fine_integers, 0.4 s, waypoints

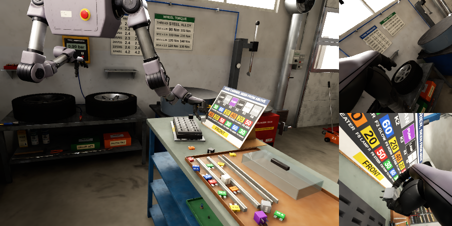R 249 -582 111, -55 -31 -77, 15 -95 28, 11, tips 17 29 124, 22 66 125, 5 45 62, -12 43 56, -28 40 51. L 408 288 310, 47 8 -88, -88 10 -46, 96, tips 15 12 123, 26 -105 124, 5 -106 125, -16 -106 122, -40 -102 103. Base. Camera -1002 -579 508, 94 15 -29, 17 -98 5
24852,-58150,11104,26941,874,-8551,1095,1708,2929,12408,2213,6550,12486,500,4498,6237,-1175,4257,5556,-2767,3985,5123,40762,28800,30975,-18288,19823,-3735,9600,1502,1198,12309,2592,-10543,12444,500,-10620,12530,-1612,-10634,12168,-3972,-10203,10318,0,0,0

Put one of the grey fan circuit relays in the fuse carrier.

33721,-52056,11903,28138,638,-8852,0,2194,5583,11379,2013,3957,11395,500,4500,6229,-1165,4261,5548,-2746,3993,5116,40789,28799,30986,-18291,19843,-3758,9600,1500,1195,12310,2592,-10540,12445,500,-10616,12531,-1612,-10633,12168,-3972,-10201,10319,-4,-7,-1
